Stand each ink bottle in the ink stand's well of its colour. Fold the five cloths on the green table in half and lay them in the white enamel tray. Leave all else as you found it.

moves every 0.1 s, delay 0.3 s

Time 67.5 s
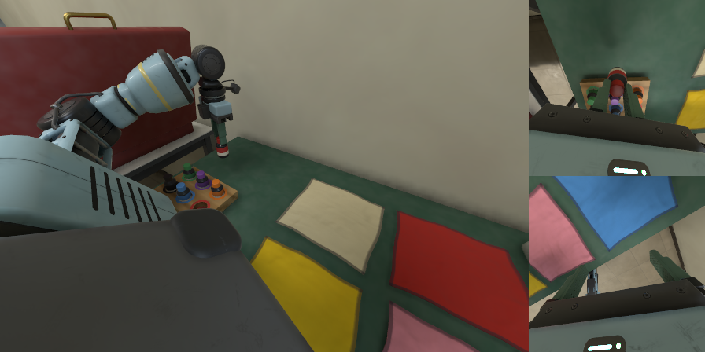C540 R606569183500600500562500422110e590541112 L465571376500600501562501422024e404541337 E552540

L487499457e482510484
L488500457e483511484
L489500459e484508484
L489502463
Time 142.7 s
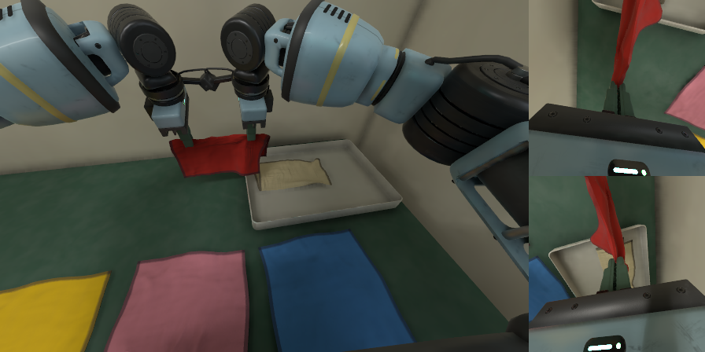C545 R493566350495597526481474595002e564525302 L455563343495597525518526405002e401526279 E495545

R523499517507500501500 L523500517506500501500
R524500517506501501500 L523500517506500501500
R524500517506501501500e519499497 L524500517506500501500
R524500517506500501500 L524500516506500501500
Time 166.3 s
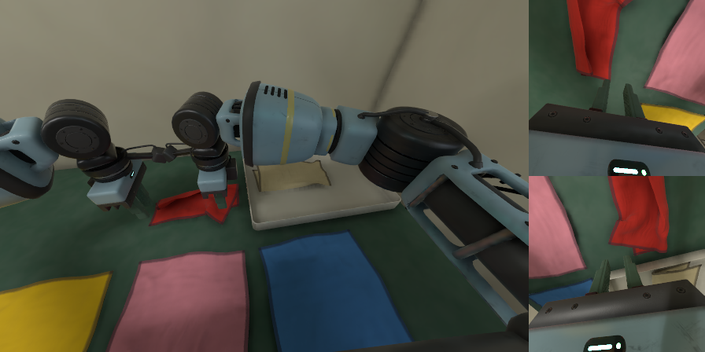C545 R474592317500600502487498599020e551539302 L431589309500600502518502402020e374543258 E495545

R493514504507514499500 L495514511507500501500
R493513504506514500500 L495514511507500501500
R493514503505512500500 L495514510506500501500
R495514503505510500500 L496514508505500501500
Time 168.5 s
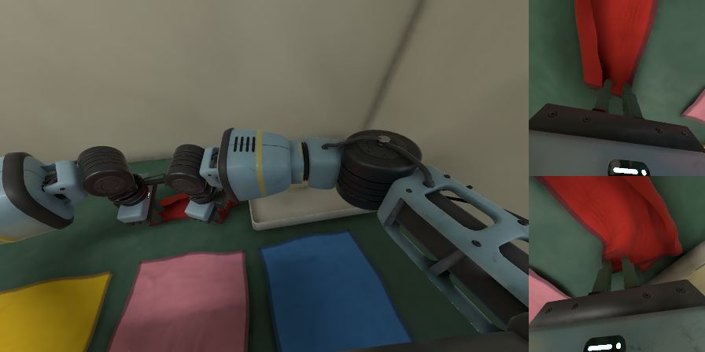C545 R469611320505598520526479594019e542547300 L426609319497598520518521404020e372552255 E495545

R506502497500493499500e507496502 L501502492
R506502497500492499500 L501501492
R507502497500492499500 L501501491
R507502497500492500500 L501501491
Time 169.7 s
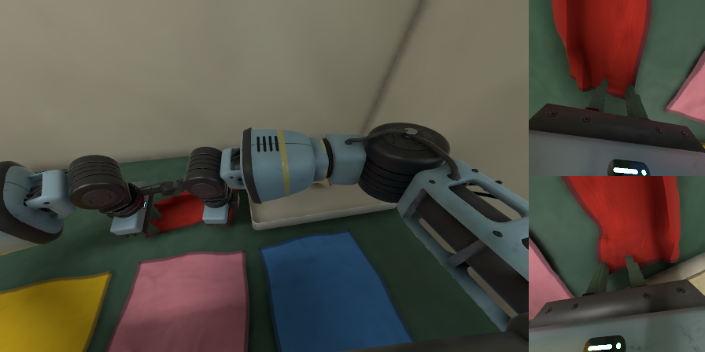C545 R474611317499598520495480598033e552545302 L428608311497598520518520404032e370552252 E495545

R502502500495497499500 L500502498495500499500
R501503500494499499500 L500502499494500499500
R501503500494500499500 L500503500493500499500
R501503500494500499500 L500503500493500499500e504498506
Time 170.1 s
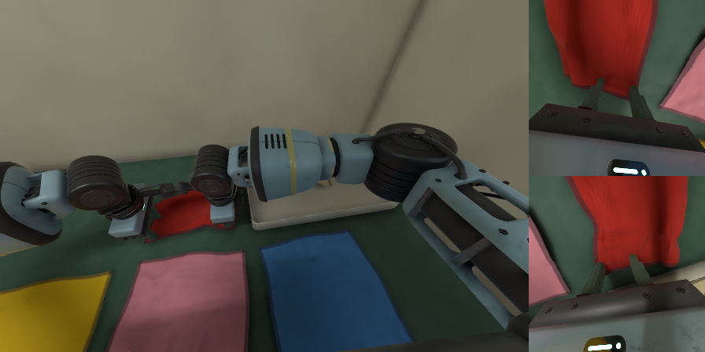C545 R476611317497599516483483597044e554545303 L428608309497599516518517403044e370552252 E495545

R500503500494500499500 L500503500494500499500
R500503500494500499500 L500502500495500499500
R500503500495500499500 L500502500496500499500
L500502500497500500500
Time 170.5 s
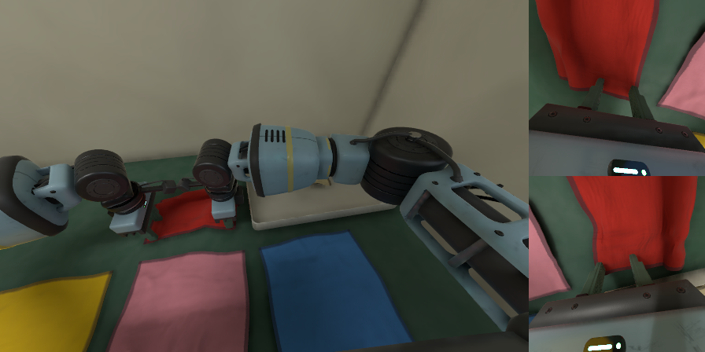C545 R476612317498600507482493598045e553547303 L428609308499600507518507402045e371552254 E495545

R500502500499500499500
hold
hold
R500502500500500500496 L500502500500500500496
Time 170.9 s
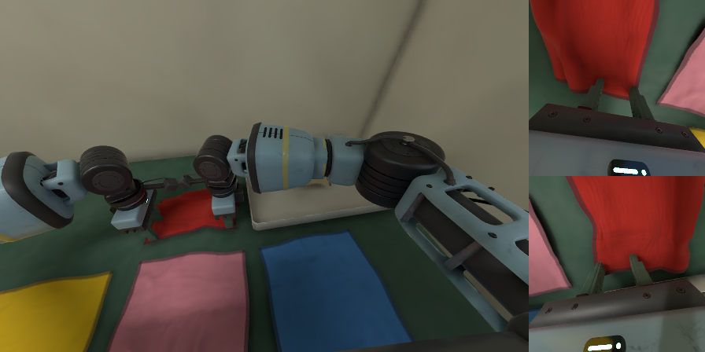C545 R476612317500600500482500598045e552548302 L428610309500600500518500402045e373552256 E495545

hold
L500502500499500499495
hold
hold
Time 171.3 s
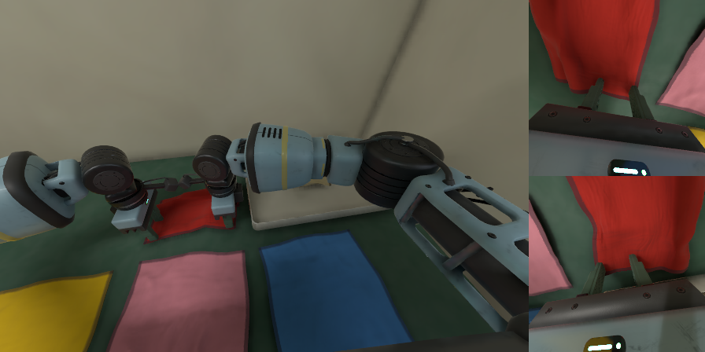C545 R476612317500600500482500598044e552548302 L428610309500600500518501402045e373552256 E495545

hold
R500502501500500500495 L500502500500500500496
hold
hold
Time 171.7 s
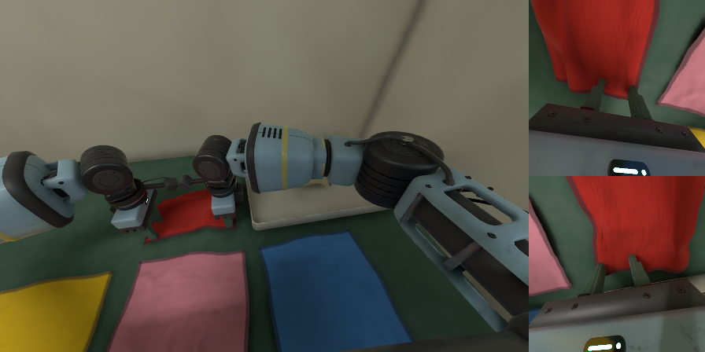C545 R476612317500600500482500598041e552548302 L428610309500600500518500402040e372552256 E495545

hold
R500502500500500500495 L500502500499500500495
hold
hold
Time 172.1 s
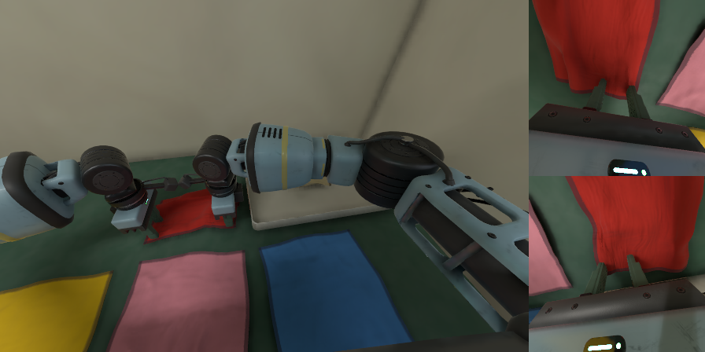C545 R476612317500600500482500598036e552548302 L428610309500600501518501402036e372552256 E495545

R500502500500500500495 L500502500500500500496
hold
hold
R500502501500500500495 L500502499499500500495
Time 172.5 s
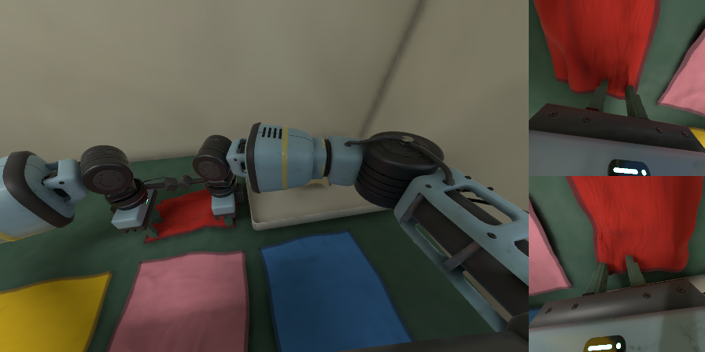C545 R476612317500600500482500598032e552548302 L428610309500600500518500402031e373552256 E495545

hold
hold
R500502500500500500496 L500502500500500500496
hold
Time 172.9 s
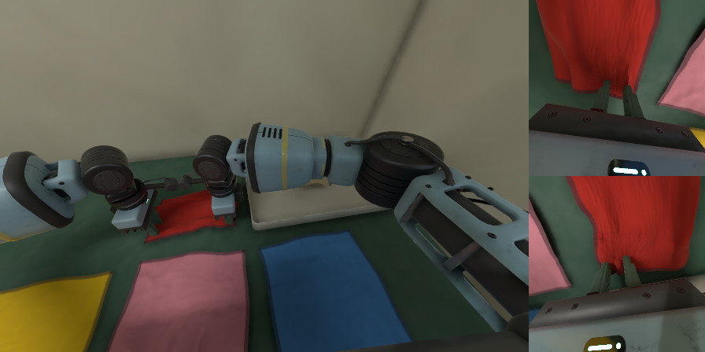C545 R476612317500600500481500598023e552548302 L428610309500600501518501402023e373552256 E495545

hold
R500502500500500500492 L499501500499499500492
hold
R500502501500500500497 L500501501500500500497
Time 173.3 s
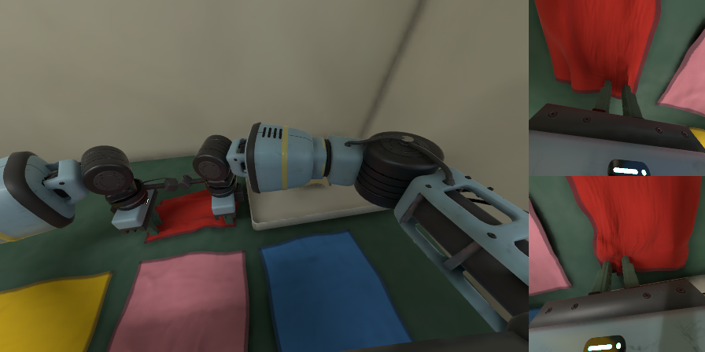C545 R476612317500600500481500598019e552548302 L428610309500600500518500402019e373552256 E495545

hold
L500501500
R500502500500501500497 L500501500500500500497
hold
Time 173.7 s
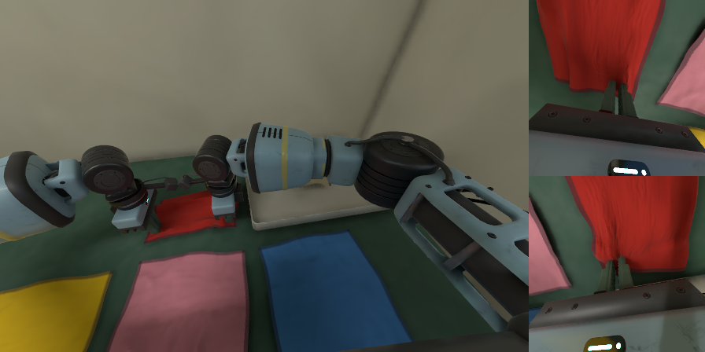C545 R476612317500600500481500598008e552548302 L428610309500600500519500402007e373552256 E495545

R500502500500500500497
hold
hold
hold
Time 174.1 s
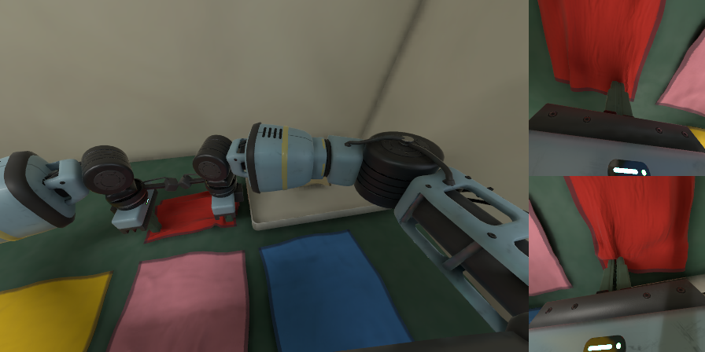C545 R476612317500600500482500598003e552548302 L428610309500600500518500402000e373552256 E495545

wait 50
L500501499
L500501498
L500501496
L501501495
L501501494
L501501494
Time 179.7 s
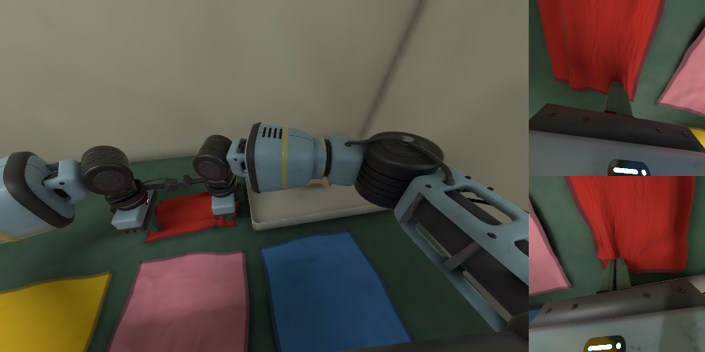C545 R476612317500600500482500598002e552548302 L428610308500600500518500402000e373552256 E495545

L501500495
L501499496
L500497498
L500494500
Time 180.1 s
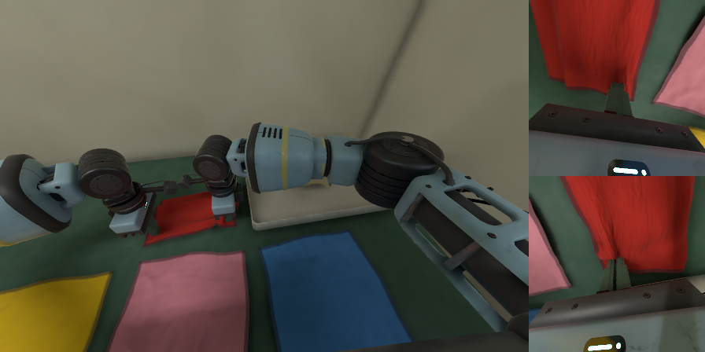C545 R476612317500600500482500598002e552548302 L429610306500600500518500402000e372552254 E495545

L500494501
L500496501500500500540
L500498502500500500540
L499499502500500500540
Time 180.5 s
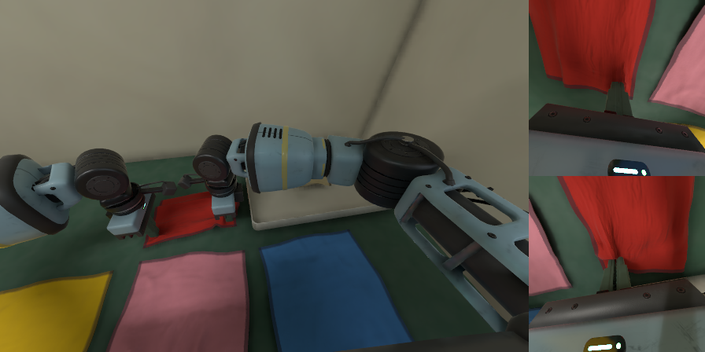C545 R476612317500600500482500598002e552548302 L429609305500600500518500402000e371551254 E495545

L499499503500500500540
L499499503500500500528
L500499503
L500499504
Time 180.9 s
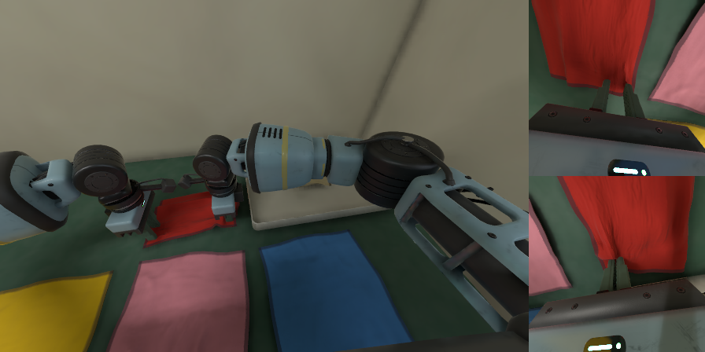C545 R476612317500600500482500598002e552548302 L429607305500600500518500402025e372551254 E495545

L500499503
L499500502
hold
L500502501
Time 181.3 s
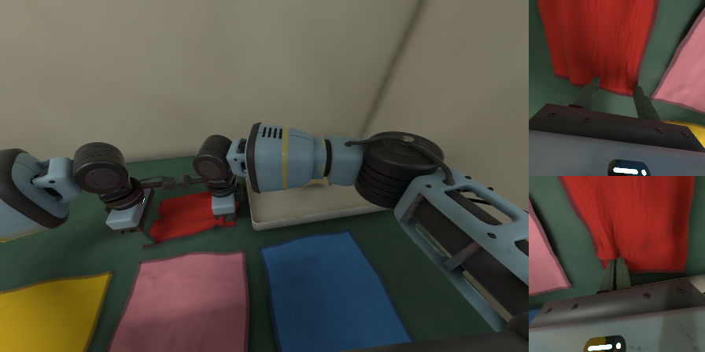C545 R476612317500600500482500598002e552548302 L429607307500600500518500402060e372551255 E495545

L500504500
L500505500
L500504500
L500504500
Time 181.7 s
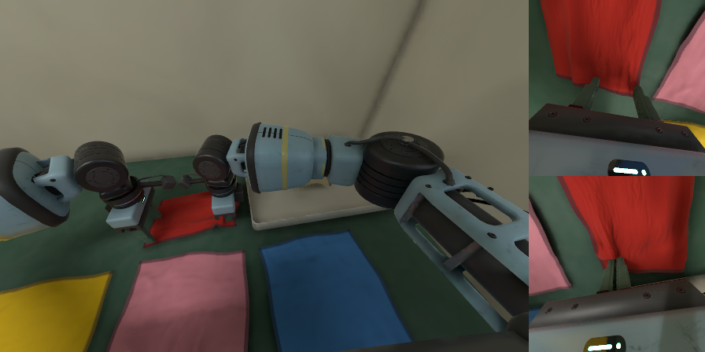C545 R476612317500600500482500598002e552548302 L428607307500600500518500402060e372551255 E495545

L500505500
L500505500
hold
L500503500
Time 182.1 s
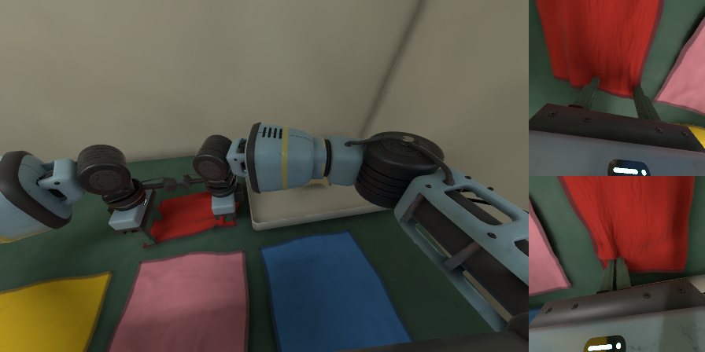C545 R476612317500600500482500598002e552548302 L428609307500600500518500402060e372552255 E495545

L500504500
hold
hold
L500503500499500500497
hold
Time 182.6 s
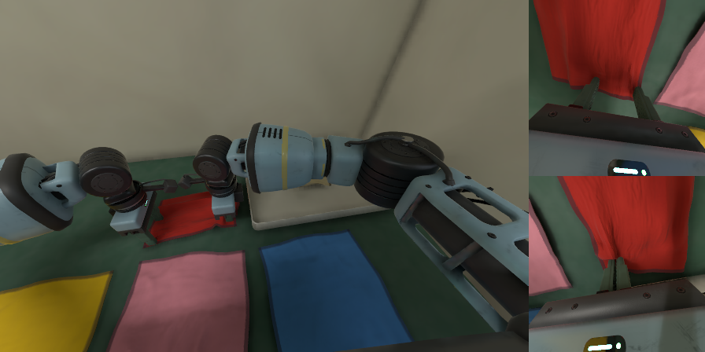C545 R476612317500600500482500598002e552549302 L428610307500600501518501402060e372552255 E495545

hold
hold
L500503500499500499497
L500503500499500499497
L500503499499500500500
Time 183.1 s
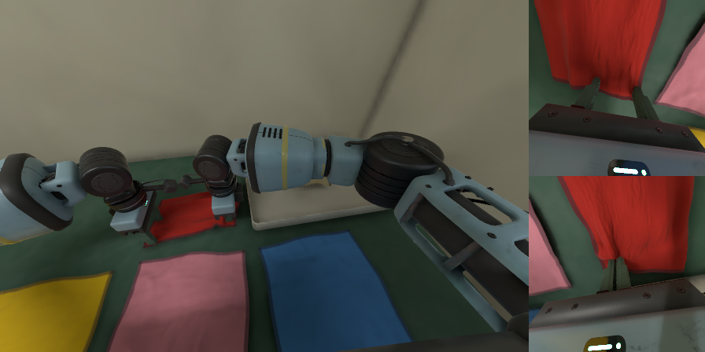C545 R476612317500600500482500598002e552549302 L428610308500600501518501402057e372552255 E495545

hold
hold
hold
hold
hold
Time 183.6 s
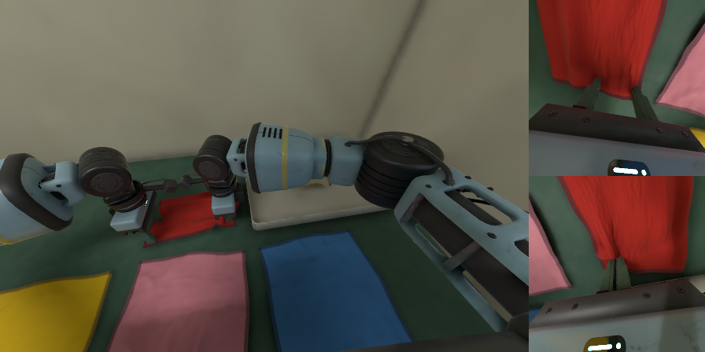C545 R476612317500600500482500598002e552549302 L428610308500600501519501402054e372552255 E495545

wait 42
L500503499499500500496
hold
hold
hold
L500503499499500500497
hold
L500503499499500500497
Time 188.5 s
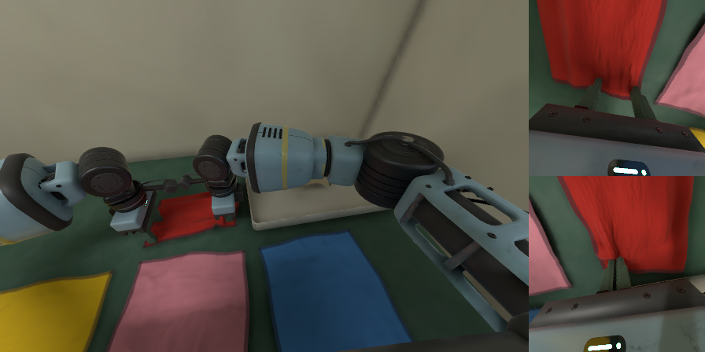C545 R476612317500600500482500598002e552549302 L428610308500600501519501402050e372552255 E495545

hold
L500503499499500500497
hold
L500503499499500500497
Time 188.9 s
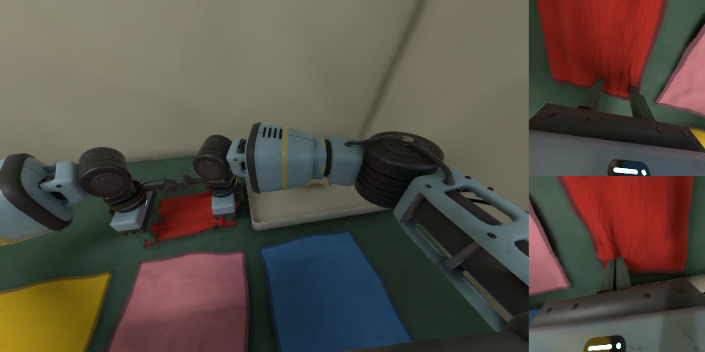C545 R476612317500600500482500598002e552549302 L428610308500600501519501402045e372552255 E495545

hold
hold
hold
L500503499499500500497
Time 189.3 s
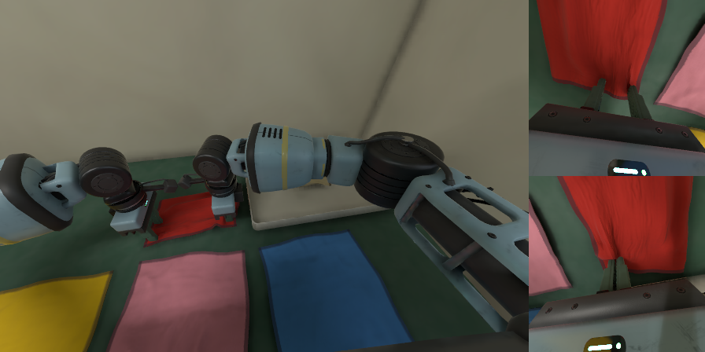C545 R476612317500600500482500598002e552549302 L428610308500600501519501402040e372552255 E495545

hold
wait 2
L500503499499500500496
hold
hold
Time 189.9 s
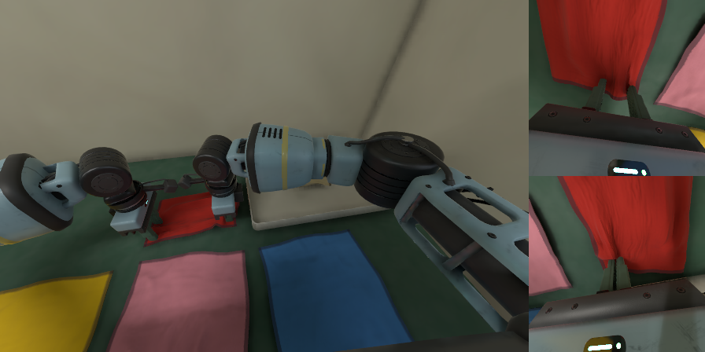C545 R476612317500600500482500598002e552549302 L428610308500600501519501402037e372552255 E495545

hold
L500503499499500500497
hold
hold
hold
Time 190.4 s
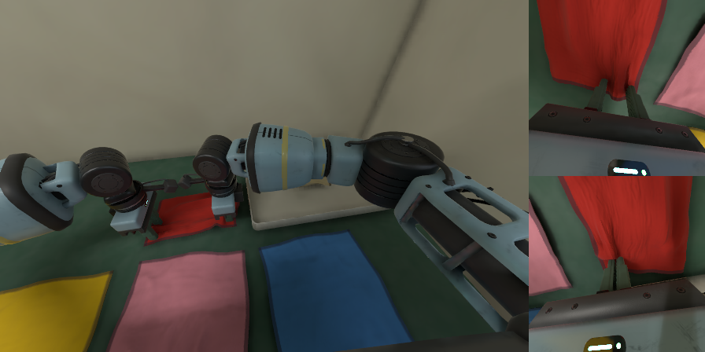C545 R476612317500600500482500598002e552549302 L428610308500600501519501402031e372552255 E495545

L500503499499500499496
hold
hold
hold
L500503500500500500496
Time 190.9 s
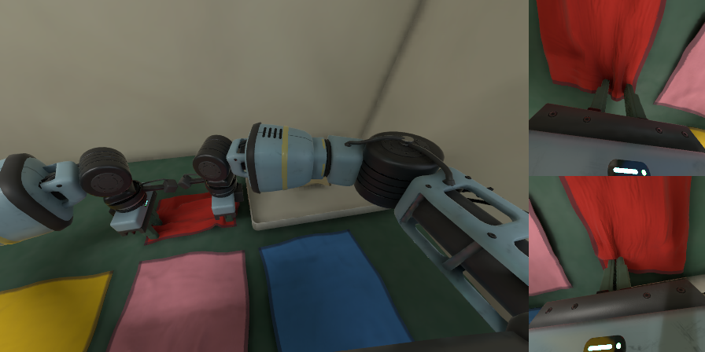C545 R476612317500600500481500598002e552549302 L428610307500600500519500402027e372552255 E495545

hold
hold
hold
L500503499499500500497
L500503499499500500497
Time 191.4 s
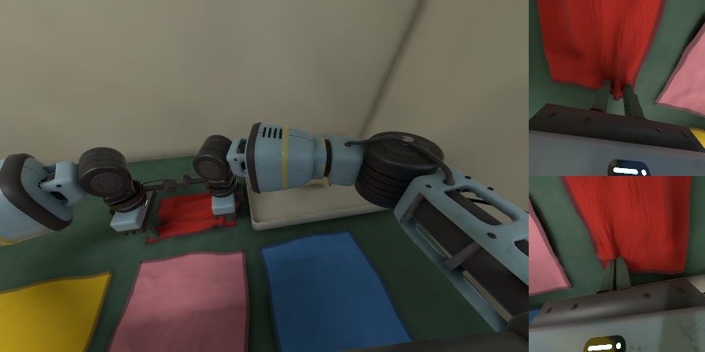C545 R476612317500600500482500598002e552549302 L428610308500600501519501402024e372552255 E495545

L500503500500500500497
hold
L500503500500500500497
hold
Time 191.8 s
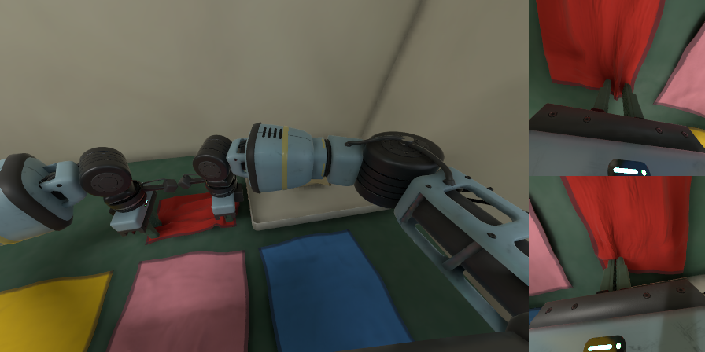C545 R476612317500600500482500598002e552549302 L428610307500600500519500402022e372552255 E495545

L500503500499500500497
hold
hold
hold
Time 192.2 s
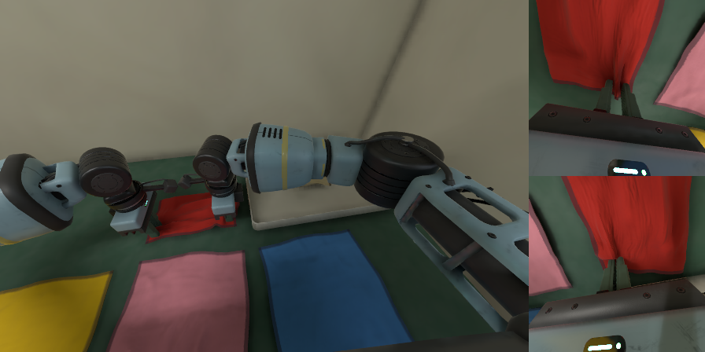C545 R476612317500600500482500598002e552549302 L428610308500600501519500402017e372552255 E495545

L500503500500500500494
hold
hold
hold
L500503499500500500497
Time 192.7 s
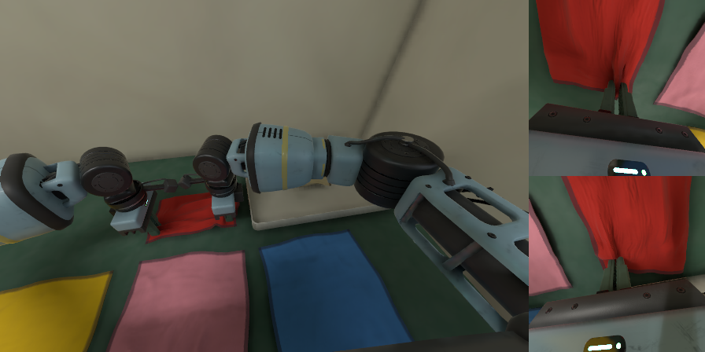C545 R476612317500600500481500598002e552549302 L428610308500600500519500402007e372552255 E495545

hold
L500503500500500500497
hold
hold
hold
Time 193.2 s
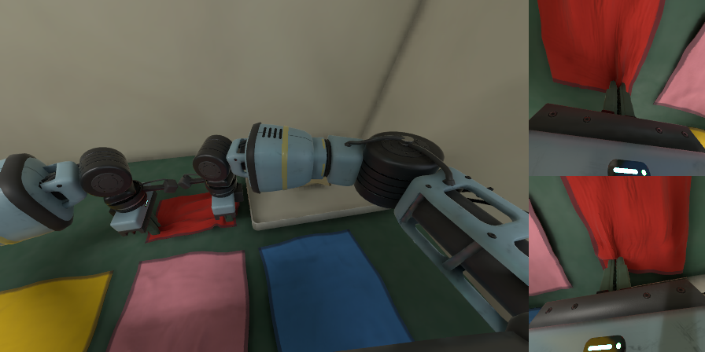C545 R476612317500600500481500598002e552549302 L428610307500600500519500402003e372552255 E495545

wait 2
R500501500 L500501500e500496501
R500499500 L500500500
R501496500e500494501 L500497500
R500493500 L500493500
R500490499 L500490500
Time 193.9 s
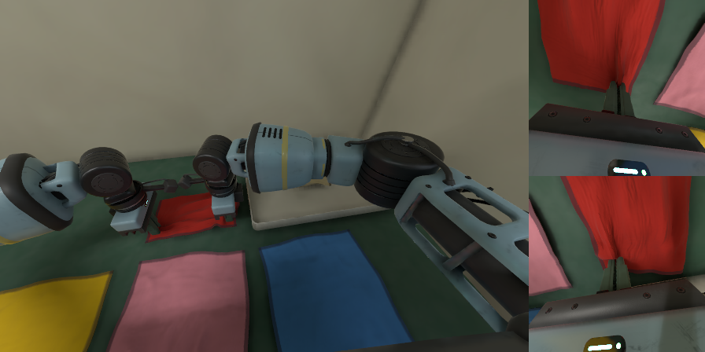C545 R476612317500600500481500598002e552548302 L428610307500600500519500402002e372552255 E495545

R500488499 L499488501
R500486500 L499486502
R500484500 L499483502
R500482501501500500500 L500481502
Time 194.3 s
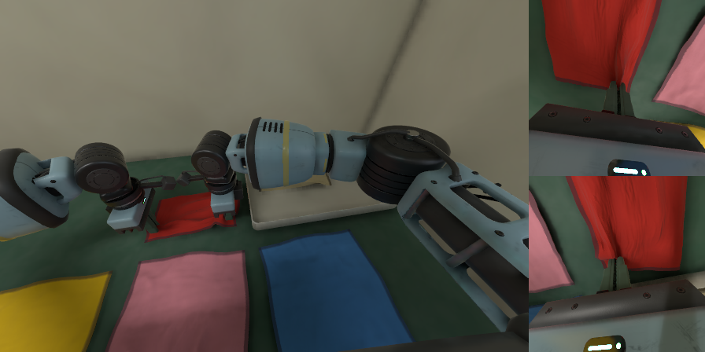C545 R476609317500600500482500598002e552546302 L429607307500600500519500402002e372550255 E495545

R500480502 L500480503501500500500
R499478503501500500500 L500479504
R499477503502500500500 L499477504501500501500
R499476503 L500476504502500501500
